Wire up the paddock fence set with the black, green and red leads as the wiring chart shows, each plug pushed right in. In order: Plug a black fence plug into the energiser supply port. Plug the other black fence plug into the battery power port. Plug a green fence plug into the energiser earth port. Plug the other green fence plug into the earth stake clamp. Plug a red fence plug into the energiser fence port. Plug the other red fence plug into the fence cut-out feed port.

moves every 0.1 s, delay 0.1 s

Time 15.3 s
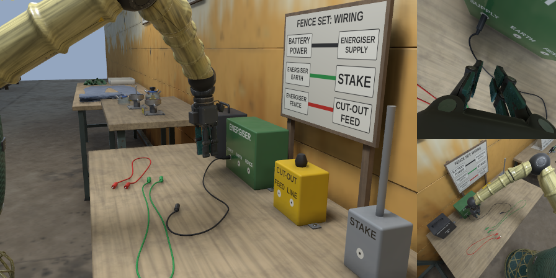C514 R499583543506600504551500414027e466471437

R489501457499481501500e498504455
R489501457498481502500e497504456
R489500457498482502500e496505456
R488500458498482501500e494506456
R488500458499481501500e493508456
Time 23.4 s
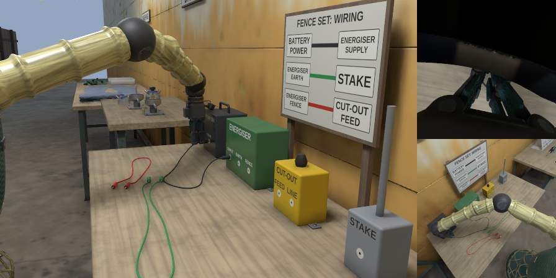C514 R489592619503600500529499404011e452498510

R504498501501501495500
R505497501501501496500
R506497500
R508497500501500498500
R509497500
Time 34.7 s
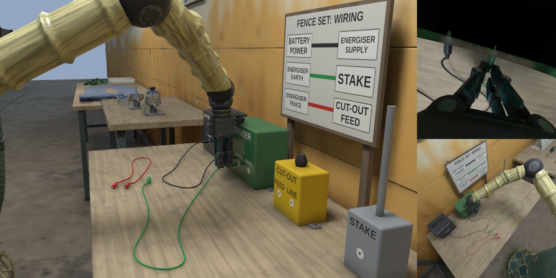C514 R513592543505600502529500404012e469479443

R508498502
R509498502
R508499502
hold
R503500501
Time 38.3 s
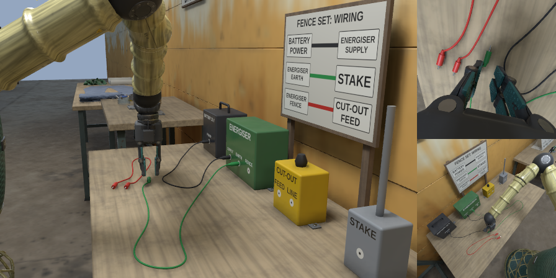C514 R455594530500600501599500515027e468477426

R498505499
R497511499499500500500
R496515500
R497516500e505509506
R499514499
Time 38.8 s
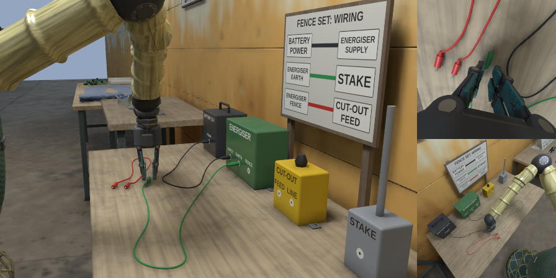C514 R454598530500600500599500515019e469478428

R500509499
R500505500
hold
hold
R500502501500499500481
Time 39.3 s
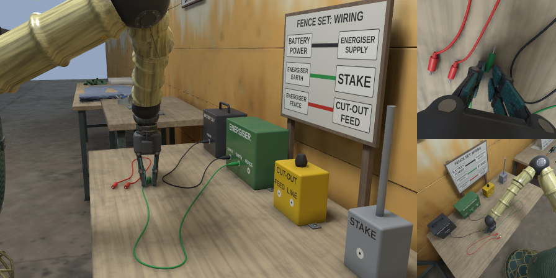C514 R454602530500600500599500515019e470480429

hold
hold
R500501500
hold
hold
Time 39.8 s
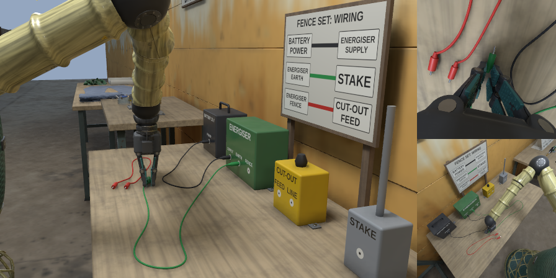C514 R454602530500600500599500516012e470480429

R500491500
R501480499500501499500
R504469494500503499500e492487482
R509465486500506500500e491488471
R518471473500509501500e490491461
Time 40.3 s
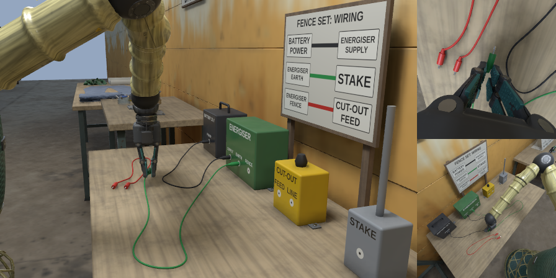C514 R455593528501600500599499513012e468476425

R526480463500512501500e489495454
R530490457500513500500e489500451
R531497455500514500500e490506453
R531500455499514500500e490508455
R531500455499513500500e489509457
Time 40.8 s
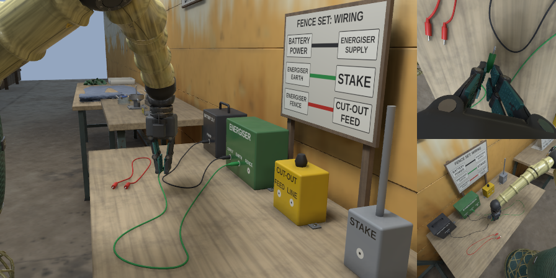C514 R470585507500600501599500490012e463475400

R531500454499513499500e487509458
R531500454499514499500e487510460
R531500454499514499500e486511462
R532500455500514500500e485510464
R532501455500514500500e485512466
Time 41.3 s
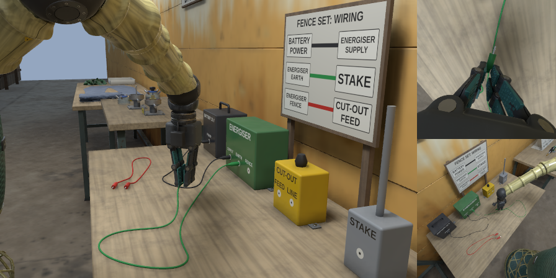C514 R487585482500600501594500465012e456481377

R531500455499513499500e486513469
R531500454499513499500e486513471
R531499454499514500500e486512473
R531499455499514500500e487512476
R532500455499513499500e488512479
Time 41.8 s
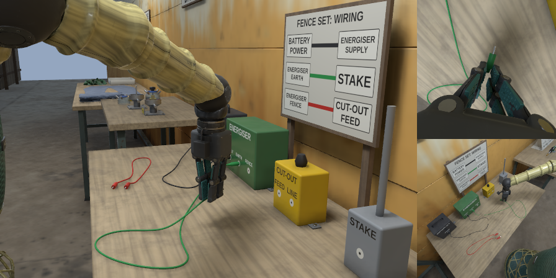C514 R505585457500600501581501442012e448489359

R532500455499513499500e489512481
R532500455499514499500e490511483
R532500454499514499500e491510485
R532500455499514499500e493510488
R532499455499514499500e494509490
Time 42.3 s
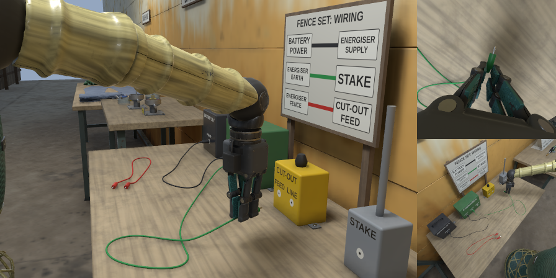C514 R522586432501600501564500423012e442496348

R531499455499513499500e496507493
R531499456499513499500e498507495
R532500457499513499500
R533505463499512499500
R533509471499511499500
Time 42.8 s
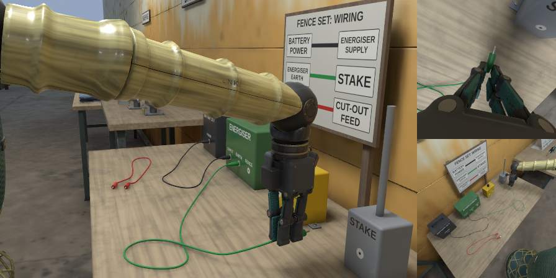C514 R540586408501600501543500410012e440500345

R530511479499509499500
R526511486500506499500
R518508493500504499500
R511506499
hold
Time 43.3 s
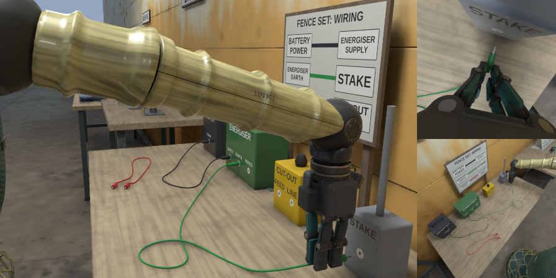C514 R553592399501600501531500405012e446501351

R501500502
hold
hold
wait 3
R499498501
hold
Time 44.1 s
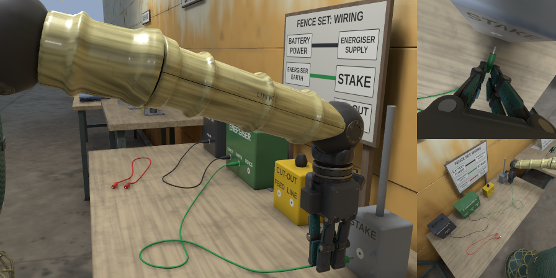C514 R554593400502600500531500405012e447501352

hold
hold
R500499501500501500500e501502500
R501498503e502502501
R502498505500502500500e504500504
R503498506e505498506
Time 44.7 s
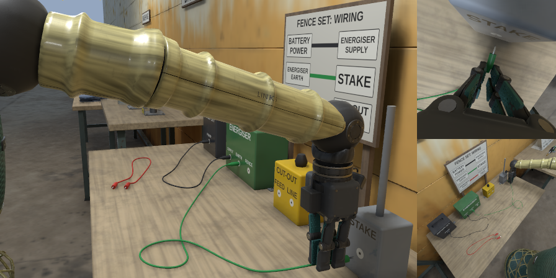C514 R554592400502600501530500405012e447501352

R503498506499501500500e505499506
R504498504e504499505
R504499503
R505499502
R505499502
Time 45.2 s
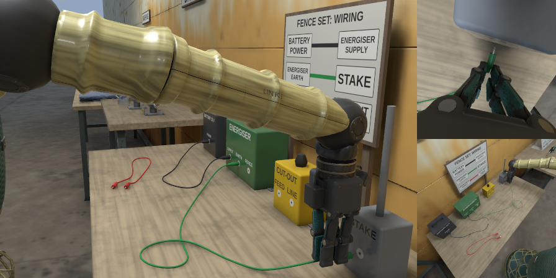C514 R556592402501600500528499404012e450501355

R505499502
R504499503
R503498502
hold
hold
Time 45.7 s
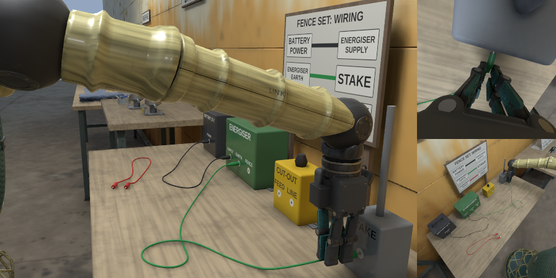C514 R558592403501600500528499404012e451500357

R503498502
R505498503
R506498503
R505498503
R507498503
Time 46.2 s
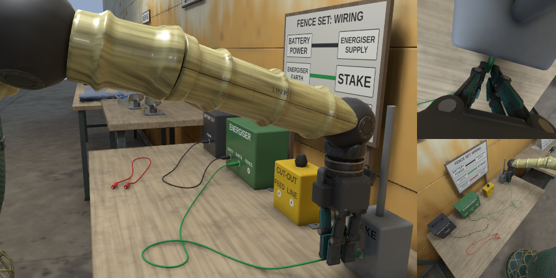C514 R559592403500600499528499404012e452500359

R508498504
R508498504
hold
R502499502
R499500500
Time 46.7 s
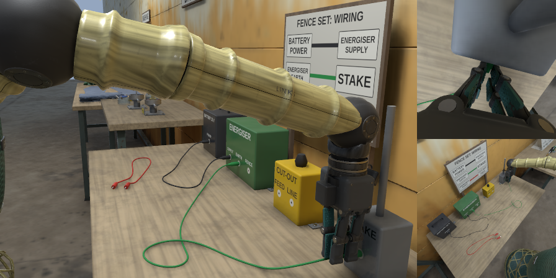C514 R561592404500600499528499404012e454500361

hold
hold
R500499501500500500515
hold
hold
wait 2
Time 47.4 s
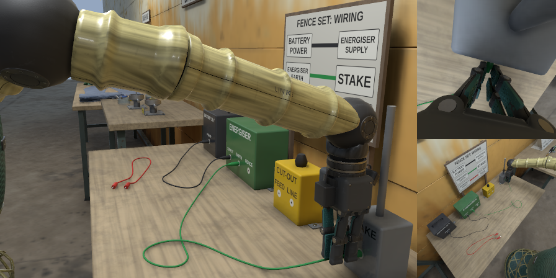C514 R561592404501600500528499404011e453500360

hold
hold
hold
R498498501
R496494500501500500500
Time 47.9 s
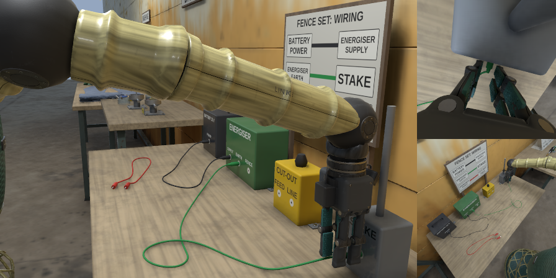C514 R561592404501600500528499404027e453500360

R491488501
R481481507501503500500
R472478515500506500500e483492484
R466483526500509500500e485492487
R463492536500513501500e489490493
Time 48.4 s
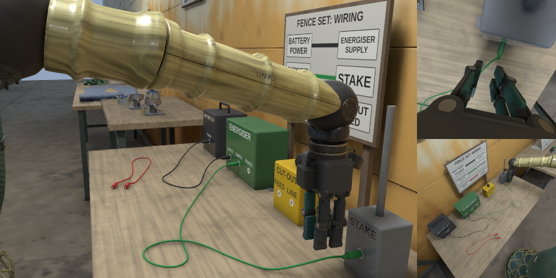C514 R551584408502600501522500403027e447497354

R463497540500516501500e493489498
R464499541500517501500e496489501
R464499540500517501500e497488503
R464500540500517501500e499487506
R463500541500516501500e500486508
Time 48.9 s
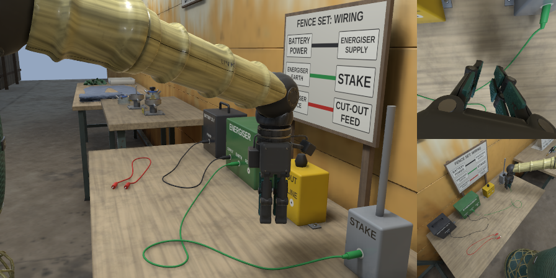C514 R532583428502600500493500400027e443491353

R463499541500516501500e501485510
R464499540501517500500e502484513
R464500540501517500500e503483515
R464500540500517501500e504482518
R464499540500517501500e505482521
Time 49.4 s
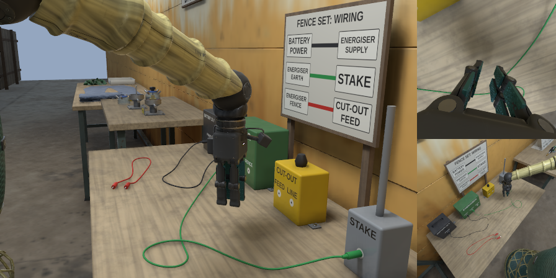C514 R512583450502600500462500407027e444483359

R464500541501517501500e505481523
R464499541501517500500e506480526
R464499540501517500500e506479528
R464500540501516501500e506479531
R464500540500516501500e506479534
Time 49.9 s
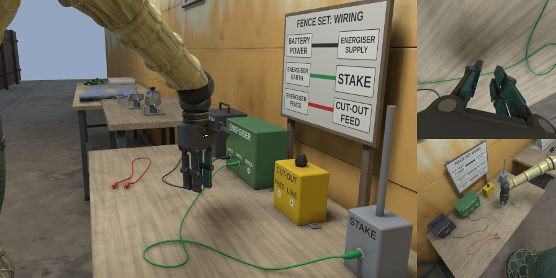C514 R492583471501600500435501424027e447471372

R464500541500517500500e505479537
R464499541501517500500e504478539
R464499540501517500500e502478541
R464499541501517500500e501479543
R464500541501516501500e500480546
